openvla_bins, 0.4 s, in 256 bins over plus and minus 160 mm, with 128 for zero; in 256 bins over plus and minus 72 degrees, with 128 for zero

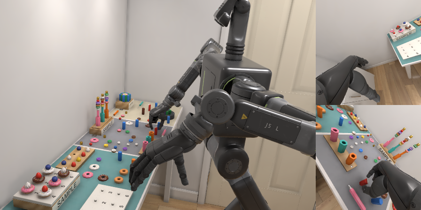R -11 124 1612, -7 94 33, -98 0 -21, 15, tips 15 25 125, 15 68 126, 6 43 74, -10 40 66, -21 39 59. L 5 176 674, -7 94 33, 99 4 10, 96, tips 15 12 123, 21 -106 124, 4 -106 125, -13 -107 122, -28 -104 102. Base. Camera 1503, 7 -94 -33

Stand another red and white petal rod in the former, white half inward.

128 129 129 128 128 128 41 128 128 128 128 128 128 128 128 128 128 128 128 128 128 128 128 128 128 128 128 128 255 128 128 128 128 128 128 128 128 128 128 128 128 128 128 128 128 128 128
